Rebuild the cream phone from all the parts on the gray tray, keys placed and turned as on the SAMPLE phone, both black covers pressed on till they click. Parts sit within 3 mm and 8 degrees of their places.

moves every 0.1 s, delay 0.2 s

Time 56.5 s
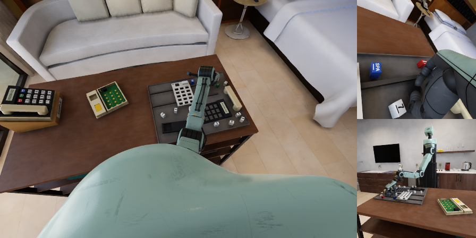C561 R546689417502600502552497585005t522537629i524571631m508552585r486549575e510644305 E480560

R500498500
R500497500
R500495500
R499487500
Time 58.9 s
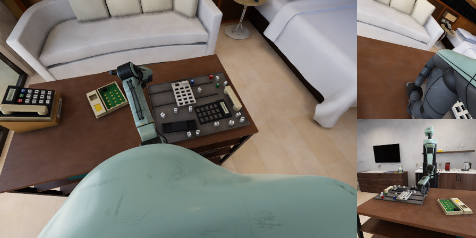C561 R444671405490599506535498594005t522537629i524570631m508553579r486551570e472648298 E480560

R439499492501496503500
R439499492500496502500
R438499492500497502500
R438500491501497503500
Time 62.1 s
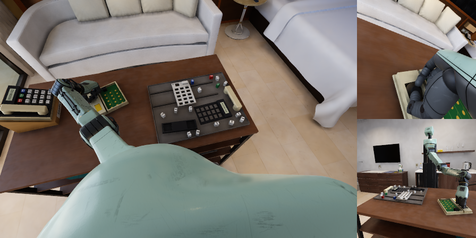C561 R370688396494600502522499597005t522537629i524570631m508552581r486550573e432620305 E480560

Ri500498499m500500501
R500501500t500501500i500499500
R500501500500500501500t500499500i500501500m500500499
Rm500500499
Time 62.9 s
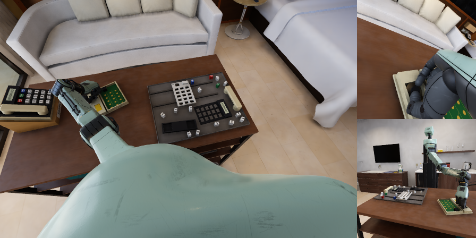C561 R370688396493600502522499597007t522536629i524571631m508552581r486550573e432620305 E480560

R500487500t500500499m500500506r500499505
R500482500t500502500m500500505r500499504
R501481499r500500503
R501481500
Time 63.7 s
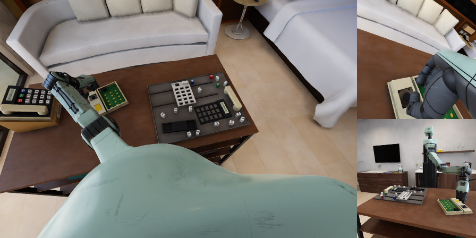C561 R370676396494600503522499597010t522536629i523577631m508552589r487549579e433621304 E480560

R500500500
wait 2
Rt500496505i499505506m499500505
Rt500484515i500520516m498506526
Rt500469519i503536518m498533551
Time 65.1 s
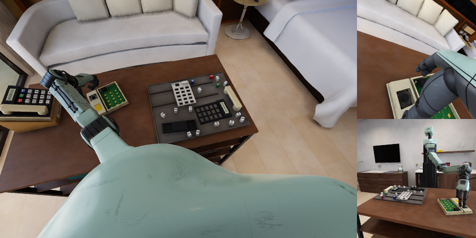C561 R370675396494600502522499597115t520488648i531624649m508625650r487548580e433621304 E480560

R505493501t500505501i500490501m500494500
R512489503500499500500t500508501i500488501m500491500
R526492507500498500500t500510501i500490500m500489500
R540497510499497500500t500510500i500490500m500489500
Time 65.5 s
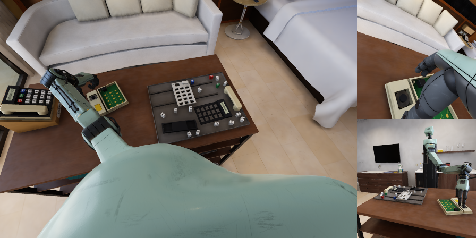C561 R372673397494600502522499598110t520491648i531617650m508622650r487548580e433621304 E480560

R551500512499496499500t500510500i500490500m500489500
R558500513500495499500t500510500i500489500m500489500
R560501512500495499500t500511500i500489500m500489500
R561500512499495499500t500511500i500489500m500489500
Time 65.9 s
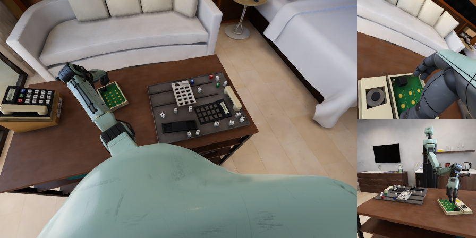C561 R391671401495600502516499599084t520503649i531604650m508608650r487548580e444631304 E480560

R561500512499494499500t500510500i500489500m500489500
R561501512500494499500t500510500i500489500m500489500
R561501512500495499500t500510500i500489500m500489500
R561500511499495499500t500510500i500494500m500490500
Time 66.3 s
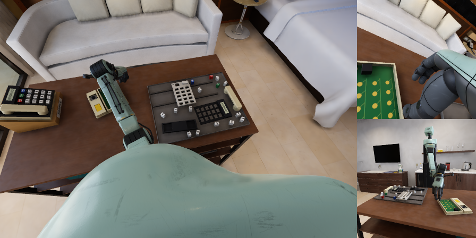C561 R418671406496600501507499600057t520516649i531590650m508594650r487548580e460641303 E480560

R560500511499494499500t500510500i500496500m500495500
R560500511500494499500t500500499m500499500
R561500511500495499500t500503499i500496499m500497499r500500498
R561500511500495499500t500501500i500500499m500498500r500499500
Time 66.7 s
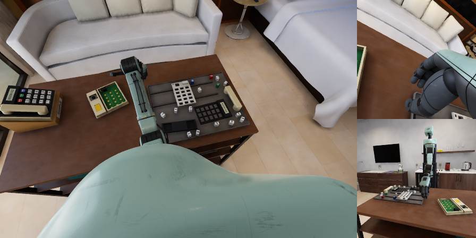C561 R445671410497600500498500600035t520528649i531582650m508583650r487548580e474645303 E480560

R561500512500494499500t500501500i500499500m500499500r500499500
R561500512500494499500t500504500i500499500m500499500r500500499
R560500512500494499500t499501500i500501500m500500501r500501500
R559500511500495499500t500501500i500501500m500499500
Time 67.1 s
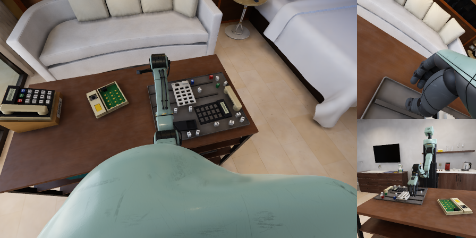C561 R473671415498600500489500599033t520529648i531580650m508581650r487548579e487646305 E480560

R555500510500495499500t500501500m500501500
R549500509500495499500m500500499
R540501508500497499500
R531505506500498499500
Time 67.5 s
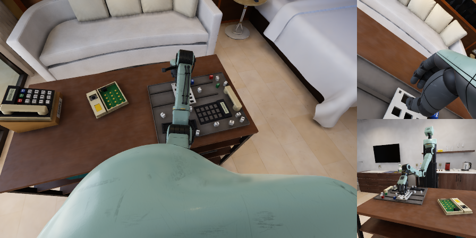C561 R499672419499600500481500598031t520531648i531581650m508581650r487549579e499642309 E480560

R519509504
R507511502
R501508500
hold
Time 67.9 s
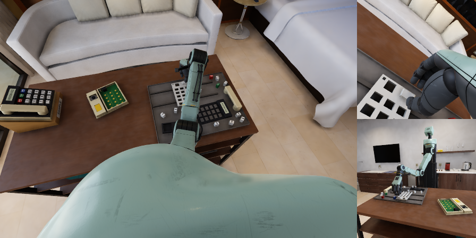C561 R510674422500600499478501597031t520531648i531581650m508581649r487549579e506639312 E480560

hold
hold
R500509500
R500518500500499500500
R500518500
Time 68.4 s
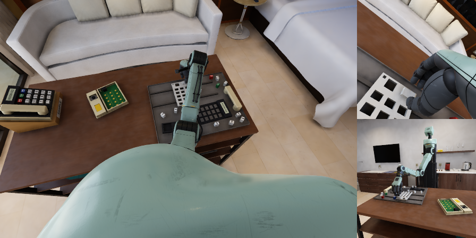C561 R510676422500600500478500598031t520531648i531581650m508581649r487549579e506640312 E480560

R500512500501500500500
R500506500
hold
hold
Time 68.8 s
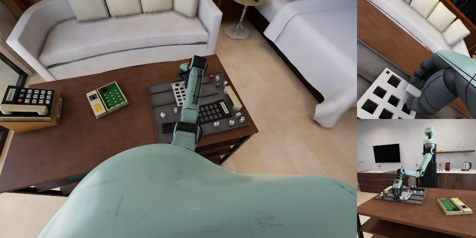C561 R510683422500600500477500597031t520531648i531581650m508581649r487549579e506641310 E480560

Rt500502500i500497500m500498500
Rt500506500i500494500m500494500
Rt500509500i500491500m500491500
Rt500499500i500495500m500501500
Rt500505499i500499500m500497499
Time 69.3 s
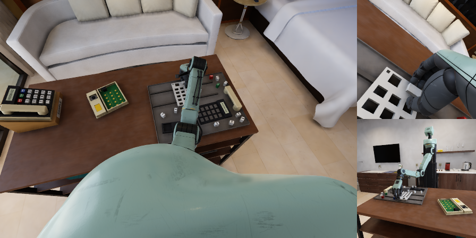C561 R510683422500600500477500597028t520532649i531578650m508580650r487549579e506641310 E480560

Rt501515496i499495498m499494497r500500498
Rt502525493i498491496m499489496r500500496
Rt503528491i498489496m499488495
Rr500500497
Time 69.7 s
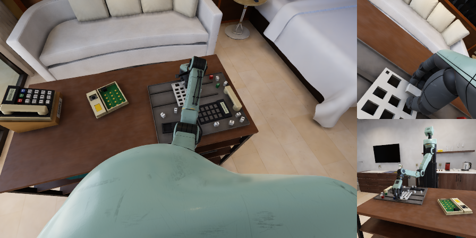C561 R510683422500600500477500597027t519532649i531575650m508579650r487549579e506641310 E480560

Rr500500497
Rr500500497
R500499500r500501497
R500497500r500501497
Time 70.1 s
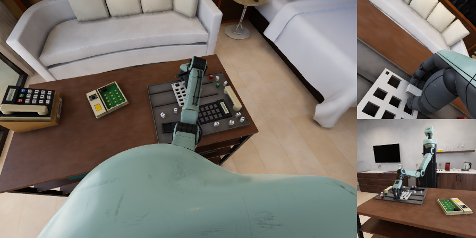C561 R510683422500600500477500597026t518532649i531575650m508579650r487549574e506641310 E480560

R500496500
R500490500r500501497
R500482500
R496473500
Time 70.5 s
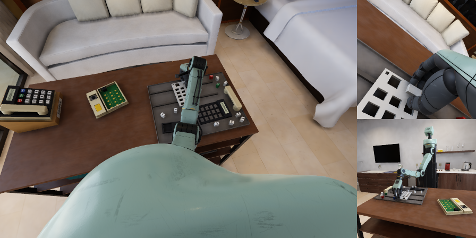C561 R510682422500600500477500597026t518532649i531575650m508579650r487550571e506641310 E480560

R489465500r500501498
R474468499500498501500
R455480498500496501500
R441491497500495501500
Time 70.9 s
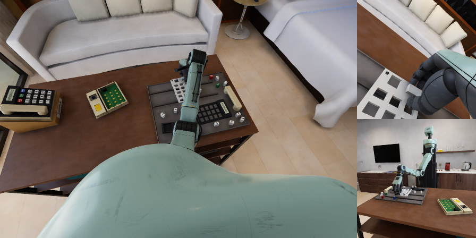C561 R508671422500600501477499597026t518532649i531575650m508579650r486551568e505639312 E480560

R438497497500495501500
R438499497501495501500
R438500498501495502500
R438500498501495502500
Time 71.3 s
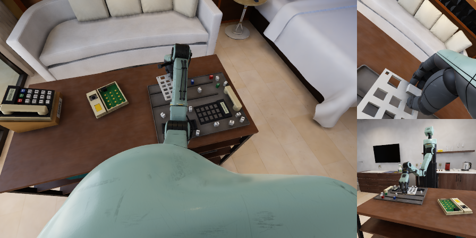C561 R485666421499600502471498596026t518532649i531575650m508579650r486551567e496640312 E480560

R438499498501495502500
R438499498501495502500
R439499497501495502500
R439499497501496502500
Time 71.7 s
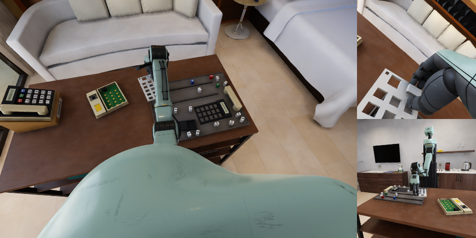C561 R457666421496600503463496593026t518532649i531575650m508579650r486551567e485640312 E480560

R438499497501496502500
R438499497501495502500
R439499496501495501500
R442500496501496501500
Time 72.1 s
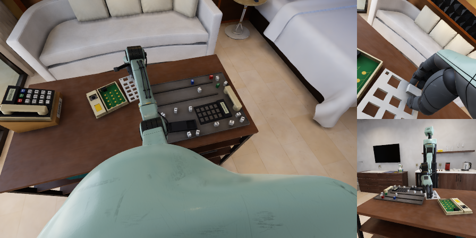C561 R429666420494600504457494590026t518532649i531575650m508579650r486551567e473636314 E480560

R448502496501497502500
R458507496501497502500
R469514497
R482517499500499501500
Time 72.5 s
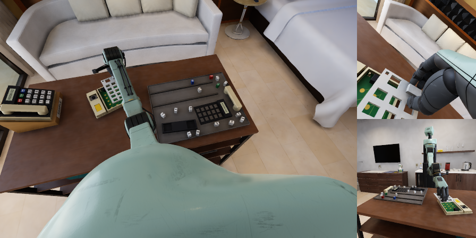C561 R403666419492600505452492587026t518532649i531575650m508579650r486551567e461630316 E480560

R493517499
R500512500
hold
hold
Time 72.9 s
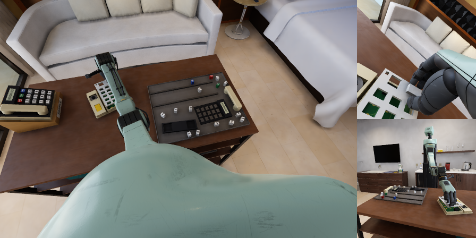C561 R393673418491600505450492586026t518532649i531575650m508579650r486551567e457628316 E480560

R500500500
R500500500
R500501500500501500500
R501504500501502500500
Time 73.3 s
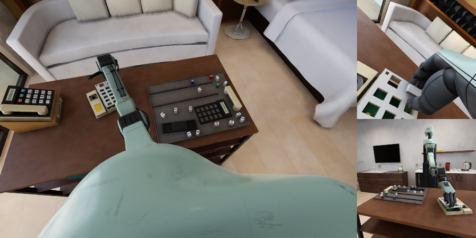C561 R393675418491599505450491586026t518532649i531575650m508579650r486551567e457628315 E480560

R500506499502502500500
R500506499
R501505499
R502505499
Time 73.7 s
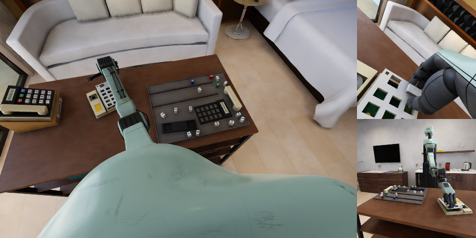C561 R393676418491599507452490587026t518532649i531575650m508579650r486551567e457630314 E480560

R503504499
R503502499
R501502500499500498500
R499505501497500497500
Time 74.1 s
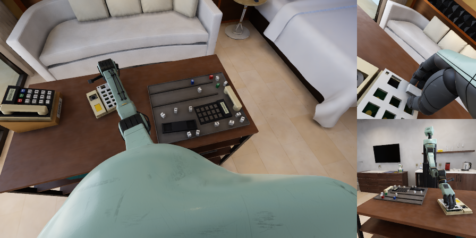C561 R394679418491599507452489587026t518532649i531575650m508579650r486551567e458631313 E480560

R499506501496500497500
R499505501497500497500
R499504500498500497500
R499502500
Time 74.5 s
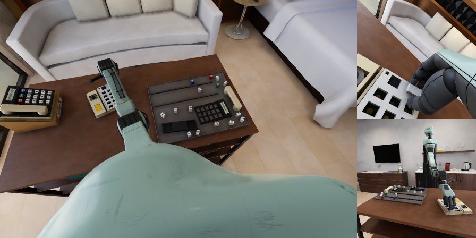C561 R394681418494600504452494587026t518533649i531575650m508580650r486551567e456628315 E480560

R500501500500500499500
R500500500
hold
hold
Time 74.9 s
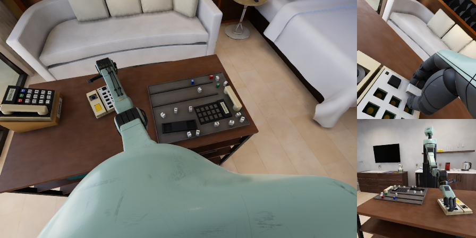C561 R394682418497600502452497587026t518533649i531575650m508580650r486551567e455626317 E480560

R500500500t504525493i498490497r500500501
R500501500t503515496i499495498m500492497r500498506
Rt502505499i500501500m500497499r500497509
R500499500499500501500t501501500i500503500m500499500r500500508
Rt501501500i500504501r500499507
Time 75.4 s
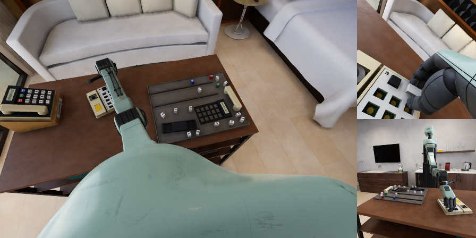C561 R394683418497600503452497587026t518532649i530575650m508580650r487550571e455625317 E480560

R500499500500500499500i500503500
R500499500i500501500
R500498500
R500496500
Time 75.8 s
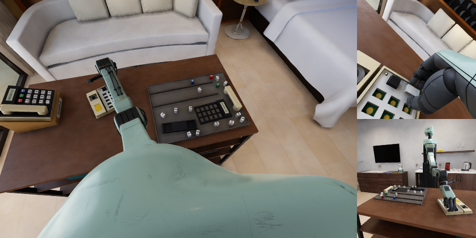C561 R394682418498600502452497587027t519533649i530579650m508579650r487548579e455625317 E480560

R500493500
R500488500
R500483499
R500481500
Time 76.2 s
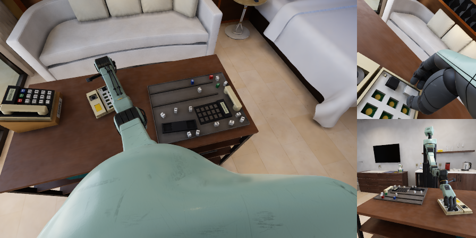C561 R394680418498600502452497587027t519533649i530579650m508579650r487548579e455625317 E480560

R500481500500500500500
R500483500
R500486500
R500492500
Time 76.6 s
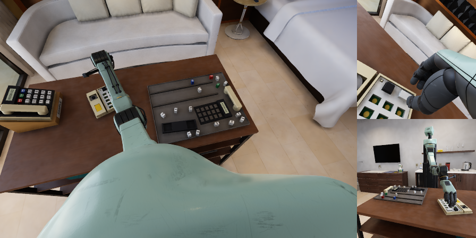C561 R394672418497600503452497587027t519533649i530579650m508579650r487548579e454625317 E480560

hold
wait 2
Rt500495501i500507502m499496497
Rt500481502i497522503m498482483
Rt500467501i494533501m499475463
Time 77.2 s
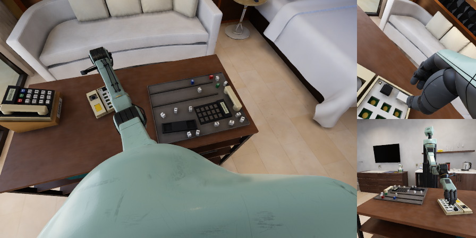C561 R394669418498600502452497587027t519533649i530579650m508579650r487548579e454624317 E480560

Rt500465499i491535497m501480449
Rt500471496i493525495m501491463
Rt500484497i495513497m501500479
Rm500501492
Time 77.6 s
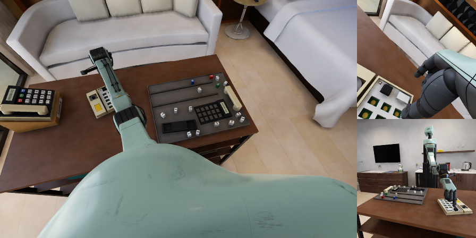C561 R394669418498600502452497587061t519503651i525612652m507553612r487548579e454624318 E480560

hold
R501499500t500506501i499498501
R506495500500501500500t500509501i499496501
R514492501500503500500t500511501i500493501
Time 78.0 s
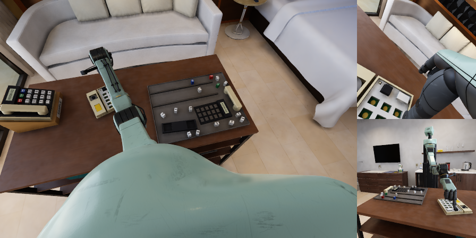C561 R394669418498600502452497587082t519487648i520624649m508553590r487548579e454624318 E480560

R528494502501505499500t500511500i500491501
R541498502501507498500t500511500i500490500
R552500502501510497500t500511500i500490500
R559500502501511496500t500510500i500490500
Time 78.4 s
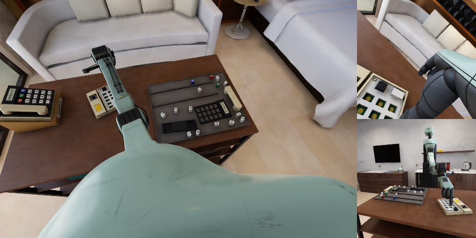C561 R401666418498600503455496589066t520500649i519616650m508553590r487548579e457627316 E480560

R562501502501512496500t500511500i500490500
R562501501501512496500t500510500i500489500
R562501501500513496500t500509500i500489500
R562500501500513496500t500509500i500489500
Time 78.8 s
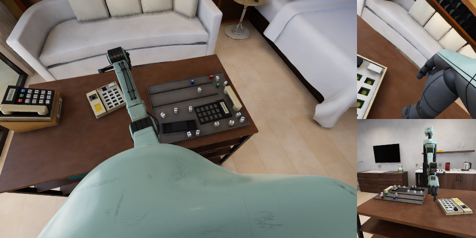C561 R426666419503600506471496595046t519513649i519603650m508553590r487548579e467636312 E480560

R562500501500513495500t500508500i500489500
R562501500500514495500t500504499i500494499m500500499
R562500501500514495500t500498500i500499500m501500500
R562501500499514495500t500499500i500498500m500500501
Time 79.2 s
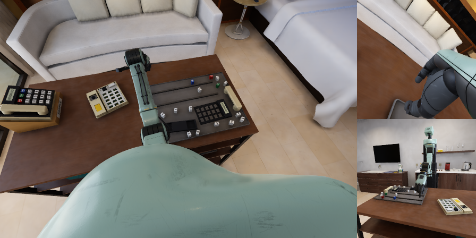C561 R453666419510599505490496599028t519524649i520590650m508553590r487548579e476641309 E480560

R562500501499514495500t500504500i500495500m500499500
R562500501500514495500t501515497i502485497m500500497r500500497
R562500501500514495500t500502500i499500500m500501500r500500501
R562501502499514495500i499504501m500501501r500500501
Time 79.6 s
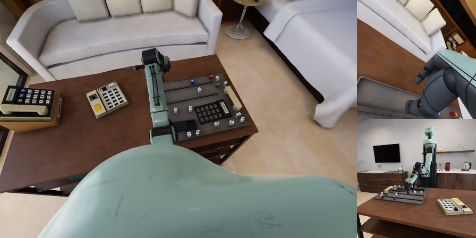C561 R481666418516599502511496599025t519525649i520586650m508552590r487548579e484643308 E480560

R562500502498514495500
R562500502499514495500
R561500503499514495500
R561500503498514495500
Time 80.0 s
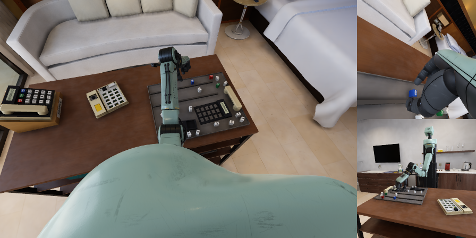C561 R509666418522597496532497595022t519528649i520585650m508553589r487548580e492642310 E480560

R562499503498514496500
R561501502499513496500
R556504502499511496500
R548509501499510497500
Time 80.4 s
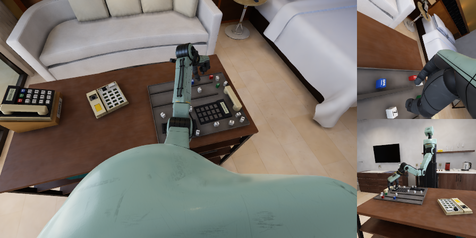C561 R537666419526596488551497586023t519527649i520585650m508553589r487548580e501637316 E480560

R535516501499507497500
R522522501499504498500
R510521501500502499500
R503517500
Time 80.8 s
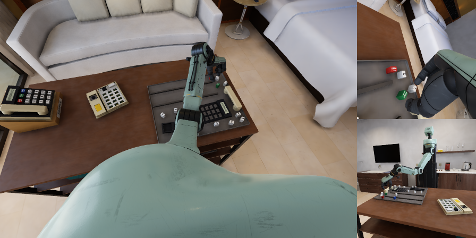C561 R558671419528594481563496577023t519527649i519585650m508553589r487548580e509631320 E480560

R499509500
R499503500
hold
hold
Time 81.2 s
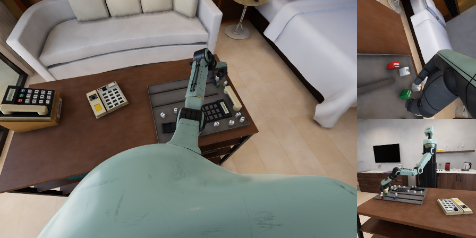C561 R561678419528594481565496576023t519527649i519585650m508553589r487548580e510631320 E480560

R503509499500501500500t500504500i501495500
R505517498500502500500t500507500i501492500
R505517498t500510500i501489500
R504512498t500504500i500494500
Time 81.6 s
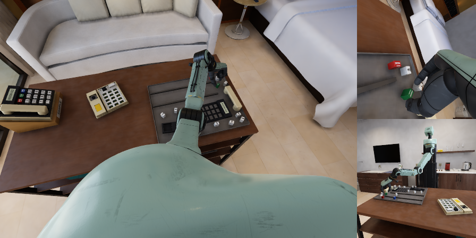C561 R562681418528594480566496575020t519529649i520583650m508553589r487548580e510631320 E480560

R502506498t500504500i500495500
Rt500503500
Rt500504500
Rt500503499i501494498
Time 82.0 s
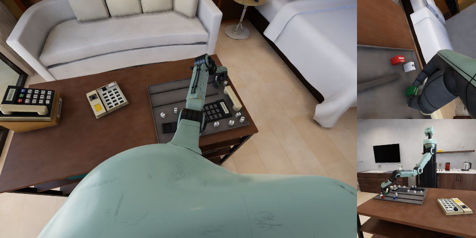C561 R563685418528594480566496575009t519536649i521575651m508553589r487548580e510631320 E480560

Rt501507498i502490497m500500496r500500497
Ri502489497r500500496
Rt501510497m500500496
Rt501512497i501489497m500500496r500500497
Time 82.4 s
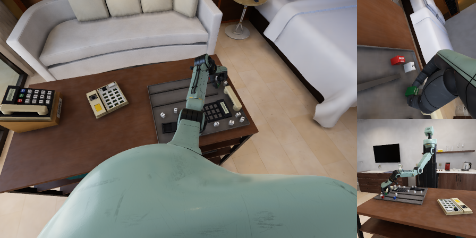C561 R563685418528594480566496575008t519536649i521573650m508553587r487548578e510631319 E480560

R500498500m500500496r500500497
R500495500t501510497m500500496r500500497
R500486500i501490497m500500496r500501497
R498477500t501509497i501491497r500501497
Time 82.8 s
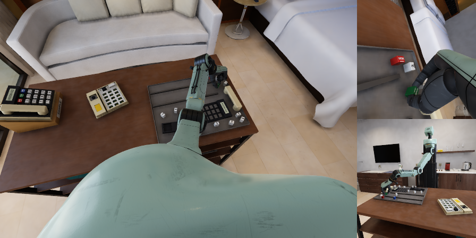C561 R563684418528594480566496575007t519537649i521572650m508553582r487548574e510631319 E480560

R491468499500496500500t501508498i501492497m500500497r500501497
R480464498499491499500t502510498i502491497m500500497r500501497
R461470496497484499500t502512497i502489497m500501497
R445482495496477499500r500501498
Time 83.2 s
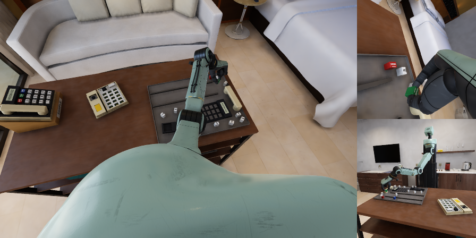C561 R560673417529594482562495578008t519536648i521572650m508553578r487550570e510632319 E480560

R437492494496473499500t501512497r500502499
R435498493496471499500i501488496
R435501492496470498500
R436502492496470498500
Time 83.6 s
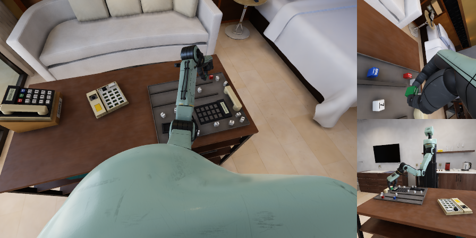C561 R536665416537592490531498595008t520537648i522572650m508554576r487552568e502639313 E480560

R437501492496470498500
R438501492497470498500
R438502492498469497500
R440501492498469497500
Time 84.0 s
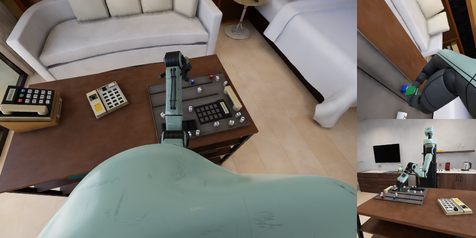C561 R508665414543590504485503599008t519536648i521572650m508554576r487552568e494646305 E480560

R441501492498470497500
R441501493499470497500
R441501493499469497500
R441501493499469497500
